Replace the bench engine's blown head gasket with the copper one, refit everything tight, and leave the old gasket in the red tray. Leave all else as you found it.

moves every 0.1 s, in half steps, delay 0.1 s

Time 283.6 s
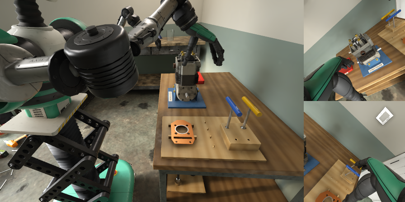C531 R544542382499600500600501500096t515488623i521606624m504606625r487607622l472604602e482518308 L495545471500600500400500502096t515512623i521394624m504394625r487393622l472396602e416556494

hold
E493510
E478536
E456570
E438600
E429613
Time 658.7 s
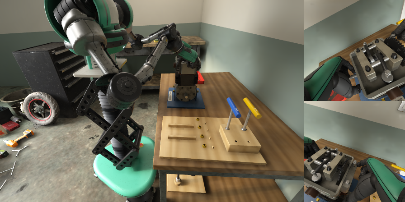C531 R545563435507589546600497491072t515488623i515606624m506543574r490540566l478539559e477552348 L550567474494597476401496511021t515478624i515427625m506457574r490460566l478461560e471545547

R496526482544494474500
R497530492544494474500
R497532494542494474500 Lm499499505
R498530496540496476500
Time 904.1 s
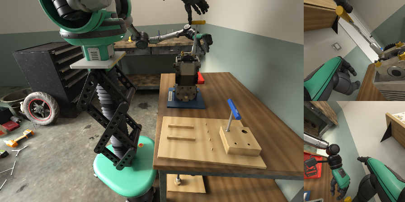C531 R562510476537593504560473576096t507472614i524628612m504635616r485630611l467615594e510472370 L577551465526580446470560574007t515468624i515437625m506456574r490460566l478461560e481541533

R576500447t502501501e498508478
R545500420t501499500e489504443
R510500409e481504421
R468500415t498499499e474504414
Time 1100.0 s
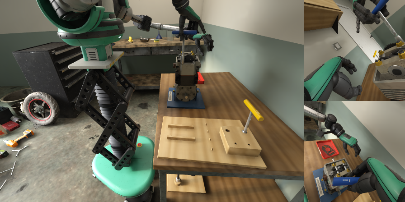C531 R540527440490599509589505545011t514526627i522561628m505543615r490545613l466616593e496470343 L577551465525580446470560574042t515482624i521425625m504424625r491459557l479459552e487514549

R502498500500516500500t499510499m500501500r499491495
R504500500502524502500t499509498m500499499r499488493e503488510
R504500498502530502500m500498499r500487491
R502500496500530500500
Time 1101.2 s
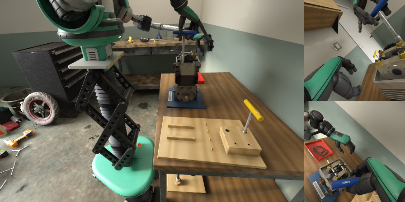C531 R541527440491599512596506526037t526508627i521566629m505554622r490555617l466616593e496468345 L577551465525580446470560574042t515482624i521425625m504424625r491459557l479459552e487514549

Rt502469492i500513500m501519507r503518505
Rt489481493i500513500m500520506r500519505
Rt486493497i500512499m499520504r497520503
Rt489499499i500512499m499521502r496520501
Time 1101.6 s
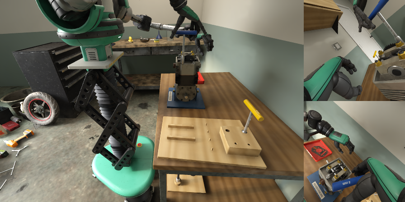C531 R541527440491599512597506525087t521476618i520580629m505577629r491578624l466616593e497468345 L577551465525580446470560574042t515482624i521425625m504424625r491459557l479459552e487514549

Rt495502501i501512499m499521501r496520500
Ri501511499m499521499r497520498
Ri501512498m499521497r498520496
Ri500513497m500521495r498520494
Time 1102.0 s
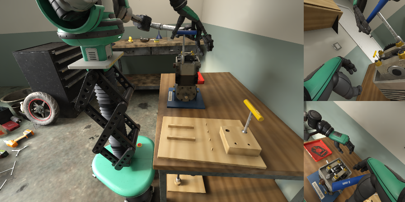C531 R541527440491599512597506525096t516478619i521593628m504605629r487604622l466616593e497468345 L577551465525580446470560574042t515482624i521425625m504424625r491459557l479459552e487514549

Ri500512497m500521493r498520492
Ri501512496m500519492r498517492
Ri501512495m500516491r499512493
R500496500i501512494m500509494
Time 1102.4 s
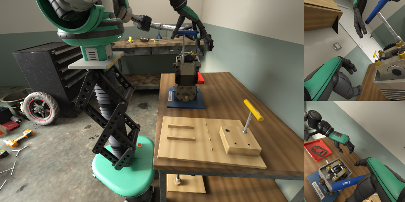C531 R541527440491599512597506525096t516479619i522607624m504628621r485626613l466616593e497468345 L577551465525580446470560574042t515482624i521425625m504424625r491459557l479459552e487514549

R500478500
R498456500
R498444500500488496500i500501500
R498444498497472490500i500499501
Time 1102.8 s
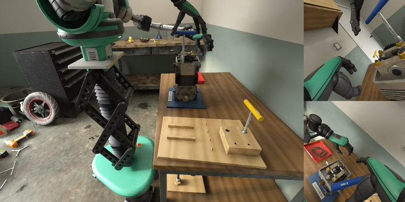C531 R541520440492599512596505527096t516478619i523617619m504635617r485630611l466616593e495466345 L577551465525580446470560574042t515482624i521425625m504424625r491459557l479459552e487514549

R496462496497452484500i500500501e480498473
R494482496497438482500i500501500e482512469
R494496494498432480500e481524465
R496498494498432478500
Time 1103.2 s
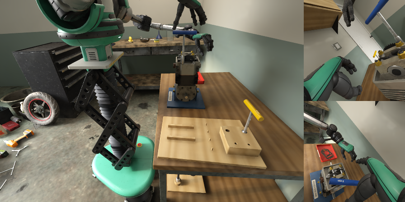C531 R540515439499600508582497557096t516478619i523617619m504635617r485630610l466616593e493466341 L577551465525580446470560574042t515482624i521425625m504424625r491459557l479459552e487514549

R494498494498432478500
R494498496496432478500
R494498496496430478500
R496500494496430478500
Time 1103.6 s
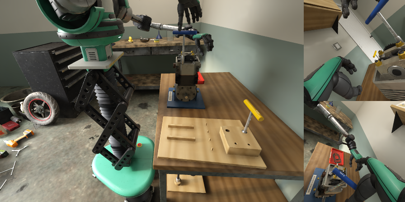C531 R539515438511599509541487590096t516478619i523617619m504635617r485630610l466616593e490474335 L577551465525580446470560574042t515482624i521425625m504424625r491459557l479459552e487514549

R496500494498430478500
R495500492496430478500
R496498494496430478500e513528509
R496498494496430478500
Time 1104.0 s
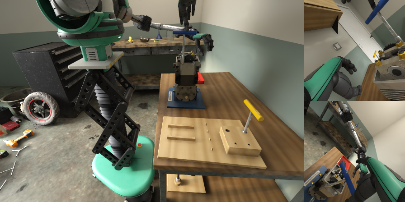C531 R539514437519597514498486599096t516478619i523617619m504635617r485630610l466616593e491480334 L577551465525580446470560574042t515482624i521425625m504424625r491459557l479459552e487514549

R496500494496432480500
R496498494496432478500
R496498494496430478500e520514525
R496498494498430478500
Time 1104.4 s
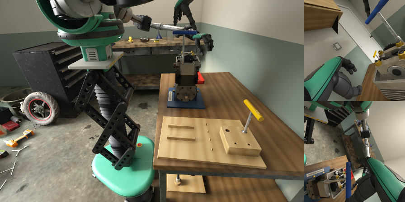C531 R538514437525594525446492584096t516478619i523617619m504635617r485630610l466616593e495486339 L577551465525580446470560574042t515482624i521425625m504424625r491459557l479459552e487514549

R498500494498434480500
R500506496497440482500
R504514502497458486500
R507526508497476492500e514502521
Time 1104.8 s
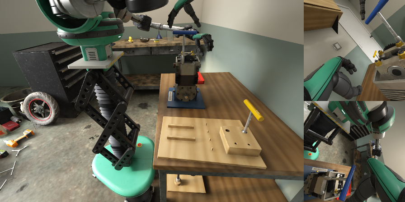C531 R538515436525591534417502556096t516478619i523617619m504635617r485630610l466616593e499488345 L577551465525580446470560574042t515482624i521425625m504424625r491459557l479459552e487514549

R509530509
R507528511
R505518508500500500500
hold
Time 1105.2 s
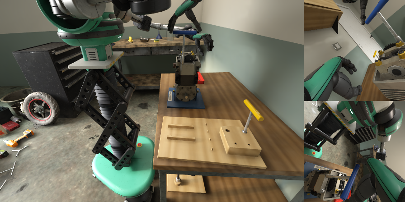C531 R540520438524591535415503552096t516478619i523617619m504635617r485630610l466616593e501489347 L577551465525580446470560574042t515482624i521425625m504424625r491459557l479459552e487514549

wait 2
R500500498
R502502498500502502500
R502502498
hold
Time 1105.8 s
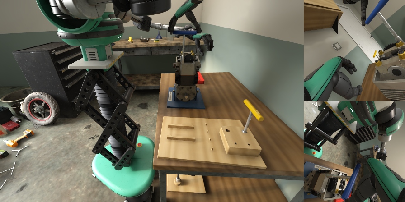C531 R540521438524591535415503553096t516478619i523617619m504635617r485630610l466616593e501489347 L577551465525580446470560574042t515482624i521425625m504424625r491459557l479459552e487514549

hold
Rt500505502m500491505
Rt499516505m500480509
Rt499521504m500480508
Rt499515503m500484505
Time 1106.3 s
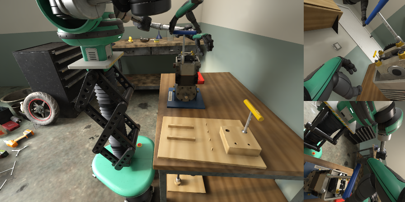C531 R540521438524591535415502553096t515487622i523618619m504621623r485630610l466616593e501489347 L577551465525580446470560574042t515482624i521425625m504424625r491459557l479459552e487514549

Rt501510501m500481505
Rt501508501m500479505
Rt502508501
Rm501482505
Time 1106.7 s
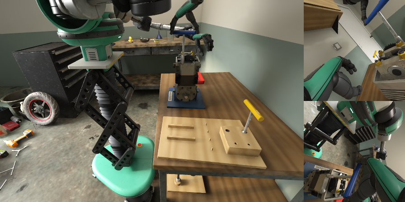C531 R540521438524591535415502553096t517490621i523618619m503619624r485630610l466616593e501489347 L577551465525580446470560574042t515482624i521425625m504424625r491459557l479459552e487514549

Rt500510502m502484504
hold
hold
R502500498502490500500
R504500496502480500500
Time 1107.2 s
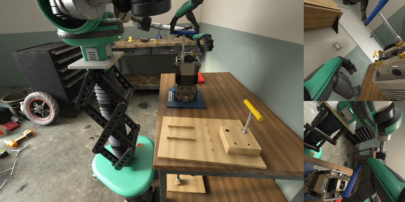C531 R540521438523591535415501552096t519489621i523618619m504618624r485630610l466616593e501490347 L577551465525580446470560574042t515482624i521425625m504424625r491459557l479459552e487514549

R502496498502484500500
R502492500
R500488500
R500482500
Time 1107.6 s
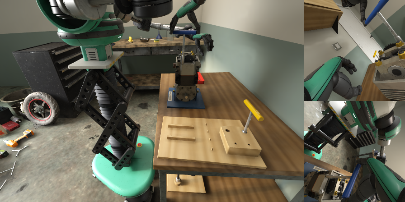C531 R540520438519590539411500545096t520489621i523618619m504618624r485630610l466616593e502490349 L577551465525580446470560574042t515482624i521425625m504424625r491459557l479459552e487514549

R498476500
R502472500498502500500
R516474497498516500500
R532474494500532500500e495480490
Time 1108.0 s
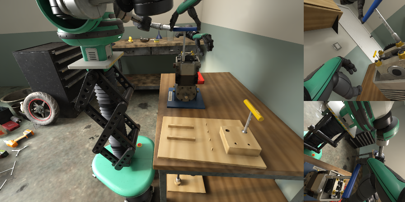C531 R540516438520590538411500545096t520488620i523618619m504617624r485630610l466616593e502489350 L577551465525580446470560574042t515482624i521425625m504424625r491459557l479459552e487514549

R545474490500546500500e491478483
R549476490500552500500e488480481
R544490493500546500500e491490485
R532498496502532500500e493492489
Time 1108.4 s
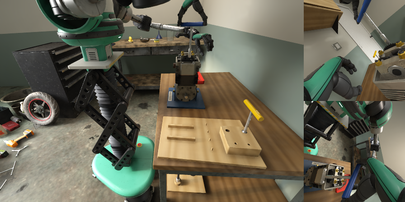C531 R549512436529591531427500568096t520488620i523618619m504617624r485630610l466616593e501485347 L577551465525580446470560574042t515482624i521425625m504424625r491459557l479459552e487514549

R516504499500518500500e498498496
hold
hold
hold
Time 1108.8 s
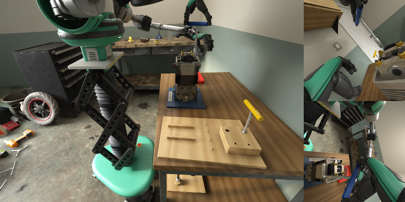C531 R553512436533591526438500579096t520488620i523618619m504617624r485630610l466616593e500484346 L577551465525580446470560574042t515482624i521425625m504424625r491459557l479459552e487514549

hold
R500506500502500498500
R500514500504500498500
R500520500
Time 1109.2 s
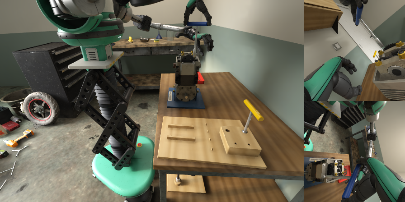C531 R553513436534590526438500579096t520488620i523618619m504617624r485630610l466616593e500485345 L577551465525580446470560574042t515482624i521425625m504424625r491459557l479459552e487514549

R498518500
R498512500502500500500
hold
hold
